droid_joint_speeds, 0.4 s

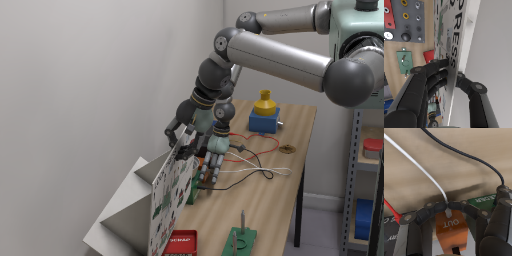R joints 83 22 -123 94 -44 -13 81, 509 -71 39, 14 15 -98, 20 96 18, 1, tips 0 -11 129, 23 94 136, 0 7 131, -23 94 136. L joints 138 73 -125 111 -74 4 -61, 549 420 400, 41 -5 -91, 90 -11 42, 0, tips 0 9 144, 23 -7 146, 0 -7 146, -23 -7 146. Torso joints 848. Base. Camera 336 1607 1056, 13 -89 -44, -99 -13 -4

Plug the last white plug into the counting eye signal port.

[0.02, -0.03, -0.02, -0.09, 0.01, 0.06, -0.03, 1.00, 0.000, 0.007, -0.005, 0.000, -0.008, 0.006, 0.000, -0.010, -0.007, 0.000, -0.008, 0.005, -0.02, -0.02, 0.00, -0.02, 0.02, 0.00, 0.00, 1.00, 0.000, 0.000, 0.000, 0.000, 0.000, 0.000, 0.000, 0.000, 0.000, 0.000, 0.000, 0.000, 0.000, -0.001, 0.000, 0.000]
